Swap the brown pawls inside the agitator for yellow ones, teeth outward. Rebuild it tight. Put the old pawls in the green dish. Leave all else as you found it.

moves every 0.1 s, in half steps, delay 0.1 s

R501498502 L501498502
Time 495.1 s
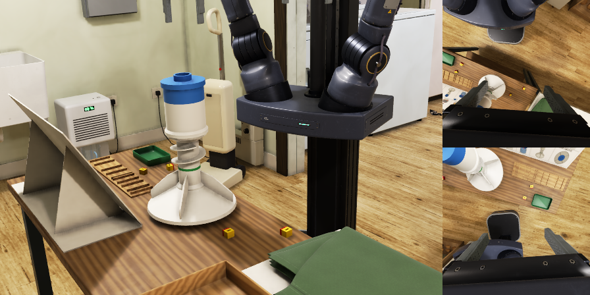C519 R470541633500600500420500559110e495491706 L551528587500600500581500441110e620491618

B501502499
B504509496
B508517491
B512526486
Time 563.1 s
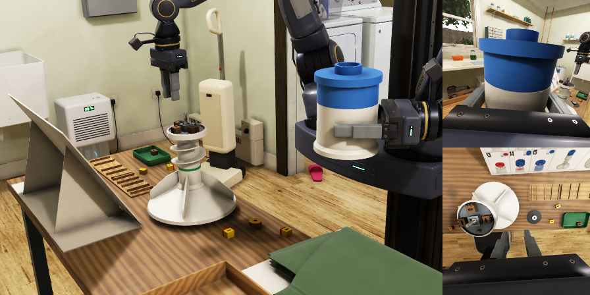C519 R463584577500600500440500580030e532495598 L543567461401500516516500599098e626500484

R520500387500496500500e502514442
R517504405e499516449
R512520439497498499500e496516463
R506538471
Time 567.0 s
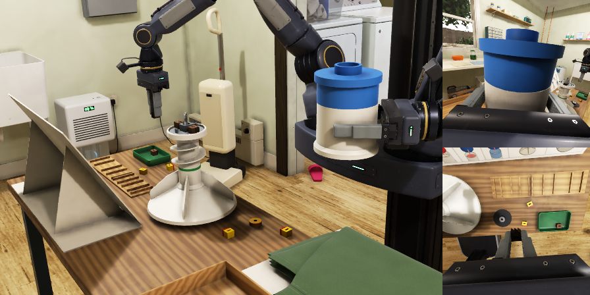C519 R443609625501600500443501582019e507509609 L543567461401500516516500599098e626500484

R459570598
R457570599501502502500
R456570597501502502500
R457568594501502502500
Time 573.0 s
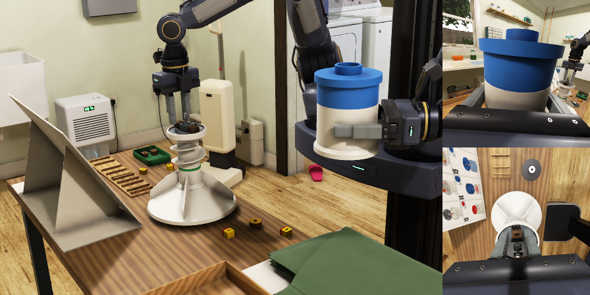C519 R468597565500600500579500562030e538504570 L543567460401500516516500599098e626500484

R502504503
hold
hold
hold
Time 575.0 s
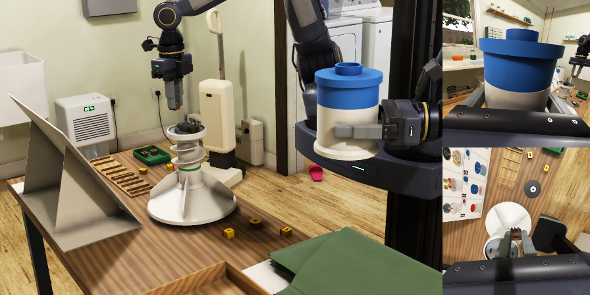C519 R463590586500600500546500589019e533497586 L543567461401500516516500599098e626500484

R470542609500444500500
R469556608501452502500
R468566601501458502500
R468570601501460502500
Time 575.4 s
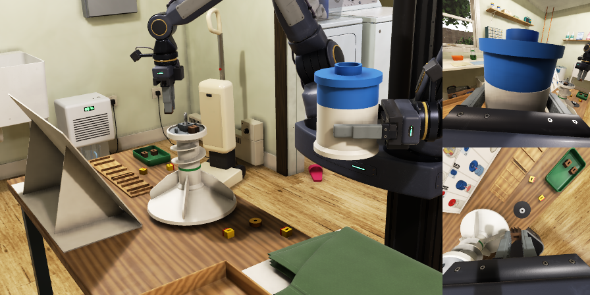C519 R456601608500600500511500599019e521500597 L543567461401500516516500599098e626500484

R467570600500460500500
R469570599500458500500
R469568599501460502500e436550546
R469570599499460503500e439556549
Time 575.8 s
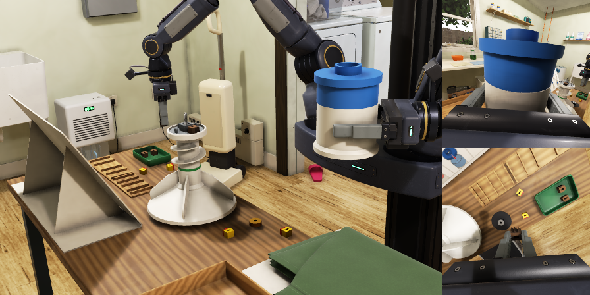C519 R449617629501600500481500598019e506510607 L543567461401500516516500599098e626500484

R469570599499460503500
R470568598500460500500
R472568589500462500500
R476566576501468502500
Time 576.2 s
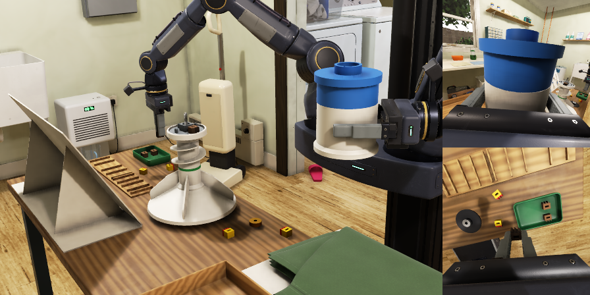C519 R442632650501600500453501588019e495524620 L543567461401500516516500599098e626500484

R486562546501480502500
R496554516
R501534502
hold
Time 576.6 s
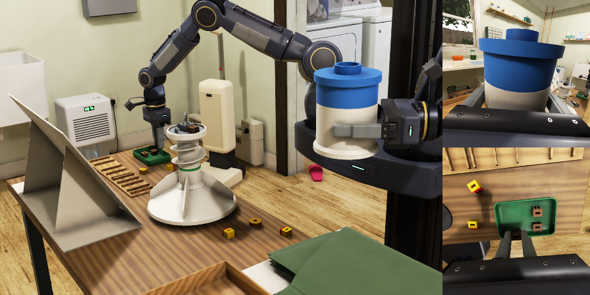C519 R440644656500600500445500584019e490533625 L543567461401500516516500599098e626500484

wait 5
R502498499
hold
hold
hold
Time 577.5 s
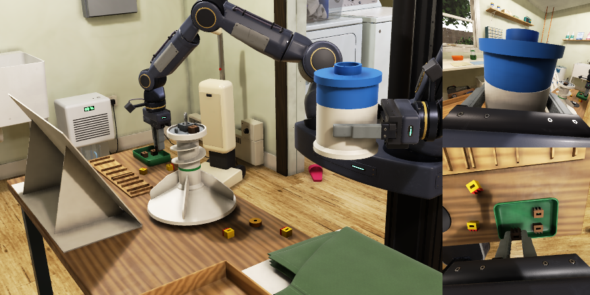C519 R440644655500600500445500584019e490533625 L543567461401500516516500599098e626500484

R503508501
R503520501
R503524501
R500520500
R500520500499500503500
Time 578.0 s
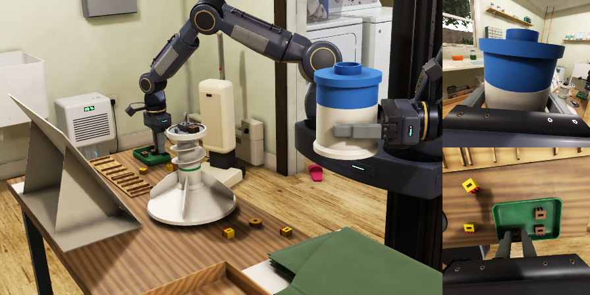C519 R440648655500600500445500584019e489536626 L543567461401500516516500599098e626500484

R503520501499500503511
R503512501500500500500
hold
hold
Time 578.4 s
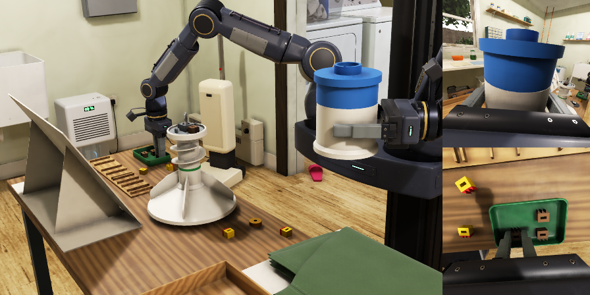C519 R440652655500600500445500584019e488538626 L543567461401500516516500599098e626500484

R503498501
hold
hold
hold
R502470499
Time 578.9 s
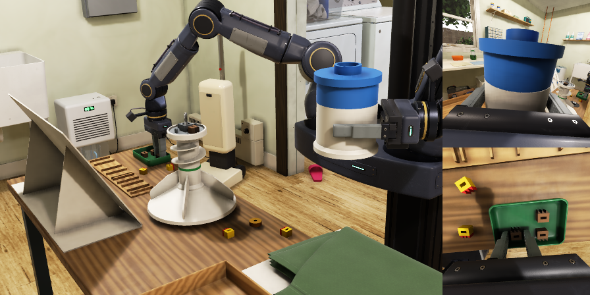C519 R440652655500600500445500584030e488538626 L543567461401500516516500599098e626500484

R503442493500502500500
R511424472500512500500e525444468
R522422447500522500500e531436451
R526416423500532500500
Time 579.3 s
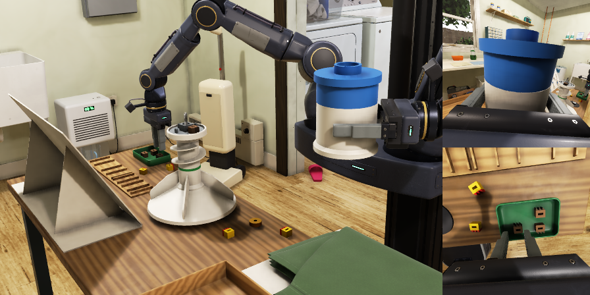C519 R442640651500600500450500587030e493526620 L543567461401500516516500599098e626500484

R531418416500536500500
R532416410500538500500
R532416410499538498500
R532416410499536498500
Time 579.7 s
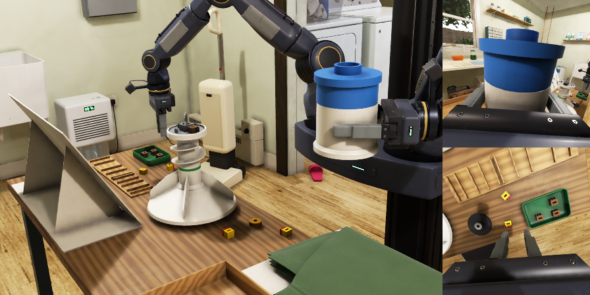C519 R448622633499600500475500597030e505511608 L543567461401500516516500599098e626500484

R532416410499536498500e566450446
R531418413500538500500
R530418411500538500500
R532416410499538498500
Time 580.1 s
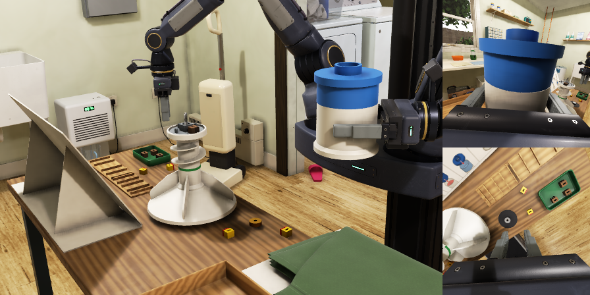C519 R454604614499600500503500600030e520501598 L543567461401500516516500599098e626500484

R534418409499538498500
R534430406500538500500
R535444404500540500500e554490451
R540462396499544498500
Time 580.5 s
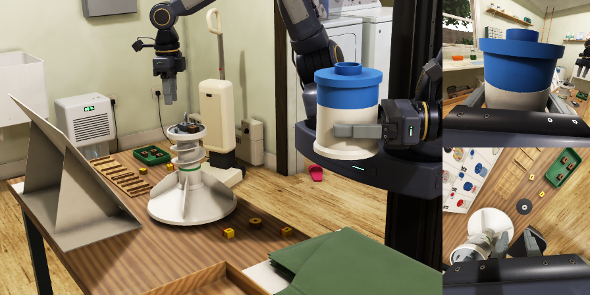C519 R461588593499600500531500595030e534496590 L543567461401500516516500599098e626500484

R545478389499548498500
R546492388499548498500
R546498390500548500500
R544502399500546500500e543522432
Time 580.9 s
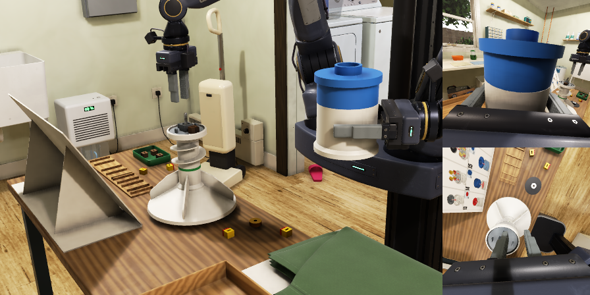C519 R471584569500600500562500579030e545498577 L543567460401500516516500599098e626500484

R537506419500540500500e533524443
R522522452499524498500e515520463
R509538480e498516478
R502544496
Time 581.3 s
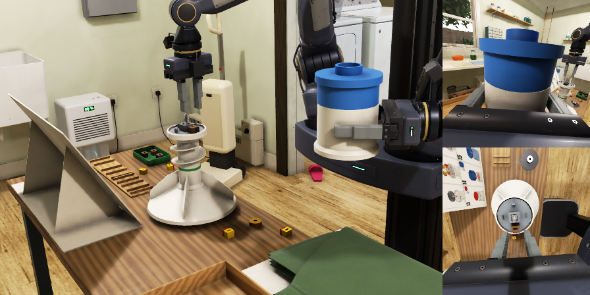C519 R477587554500600501578499562030e549502567 L544567460401500516516500599098e626500484

R501542502498500501500
R501538502
R501530502500500500470
R501516502
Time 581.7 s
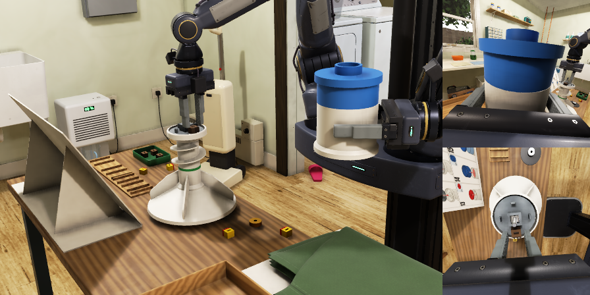C519 R477596554500600500579500562030e547504565 L543567460401500516516500599098e626500484

R500506504
R500500504
hold
hold
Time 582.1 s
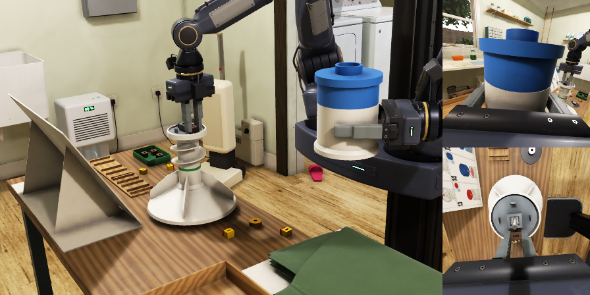C519 R477597554500600501579499562019e547504565 L543567460401500516516500599098e626500484

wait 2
R499474503
R499450503
R502434503
R501436506498498501500
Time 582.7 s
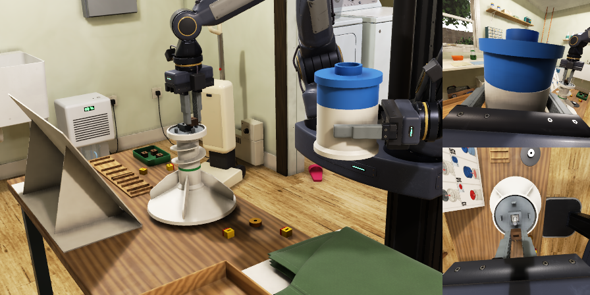C519 R477589554500600500579500562019e549502568 L543567460401500516516500599098e626500484

R490454525500490500500
R478476548500480500500e482488525
R462494579500468500500e464488536
R452502602500458500500e450486552
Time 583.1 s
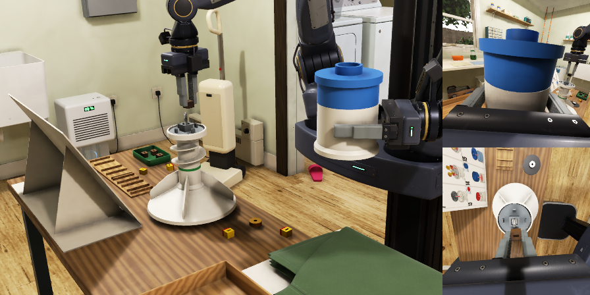C519 R472582563500600500569500573019e546498575 L543567460401500516516500599098e626500484

R448506611500452500500e443488560
R448508614500452500500e442494559
R450520610500452500500e441502552
R451534605500454500500e440510548
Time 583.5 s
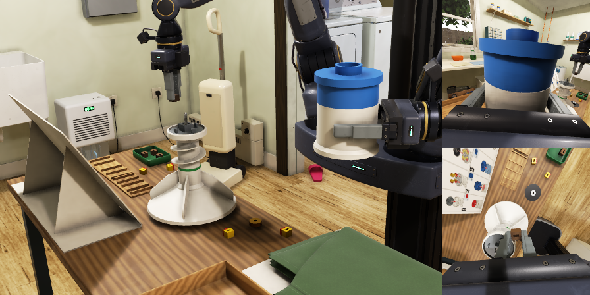C519 R461585587500600500539500592019e533497587 L543567461401500516516500599098e626500484

R455550600501456502500e438518540
R459564598501458502500e435524535
R463572593500460500500e432530534
R463574590498462501500e430538535
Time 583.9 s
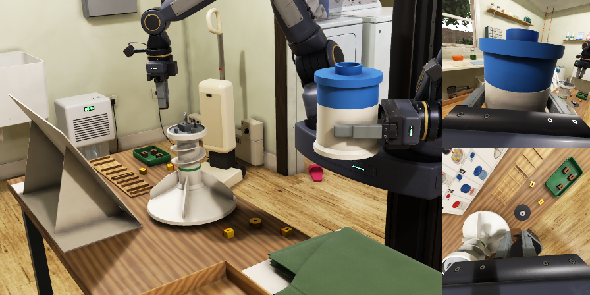C519 R452598607501600500509500600019e519502596 L543567461401500516516500599098e626500484

R463576590499462503500
R462578591501460502500
R462574588501460502500
R463576590500462500500
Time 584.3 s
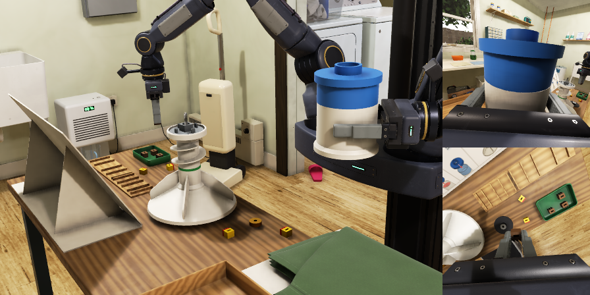C519 R443615627501600500479500598019e504512605 L543567461401500516516500599098e626500484

R463576590498462501500
R462576588499460503500
R467572581501462502500
R472570569501468502500
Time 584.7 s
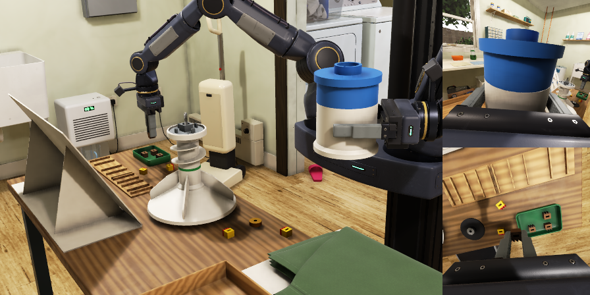C519 R435632645501600500453500588019e493527618 L543567461401500516516500599098e626500484

R482566544501482502500
R493558516501494502500e478546506
R500532500
R502510499
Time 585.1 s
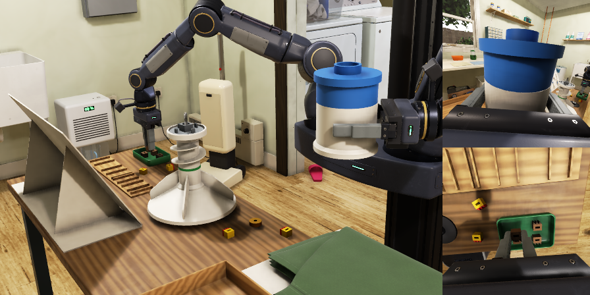C519 R433644651500600500445500584019e488537622 L543567461401500516516500599098e626500484

hold
hold
R503510501
R503520501
R502524499
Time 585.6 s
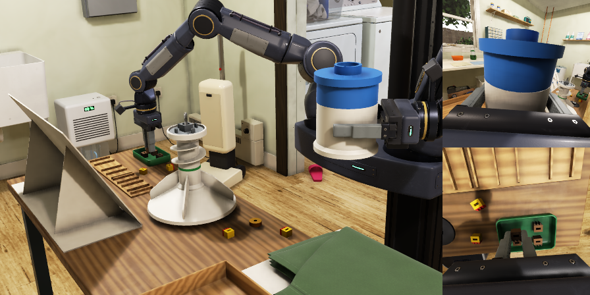C519 R433646651500600500446500584019e487539622 L543567461401500516516500599098e626500484

R502520499498500501500
R502520499
R502518499500500500511
R500510500
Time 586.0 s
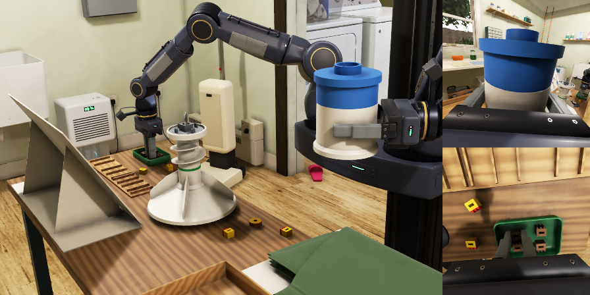C519 R433651651500600500446500584019e486542622 L543567461401500516516500599098e626500484

R501502502
hold
hold
hold
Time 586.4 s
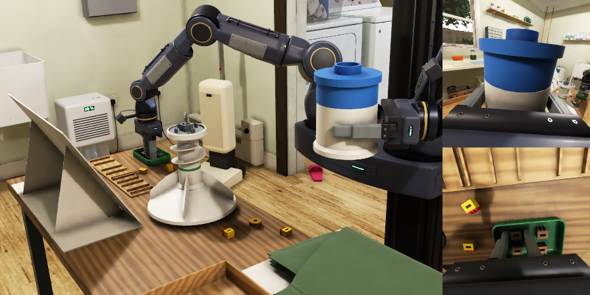C519 R433651651500600500446500584030e486542622 L543567461401500516516500599098e626500484

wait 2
R502470499
R505442497500500500506
R517430485500502500500
R534440468500506500500
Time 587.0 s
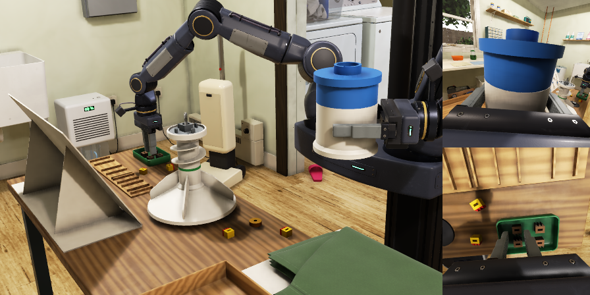C519 R434642649500600500446500584030e489535621 L543567461401500516516500599098e626500484

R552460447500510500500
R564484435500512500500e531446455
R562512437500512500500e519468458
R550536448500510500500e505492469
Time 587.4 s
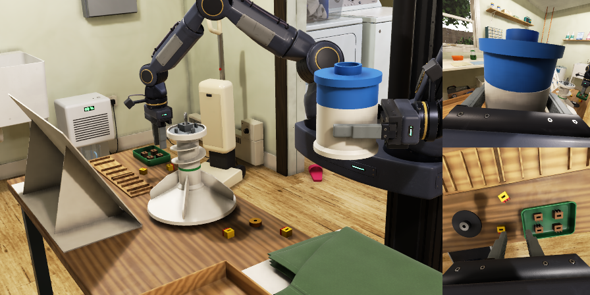C519 R446638637500600500453500588036e495523613 L543567461401500516516500599098e626500484

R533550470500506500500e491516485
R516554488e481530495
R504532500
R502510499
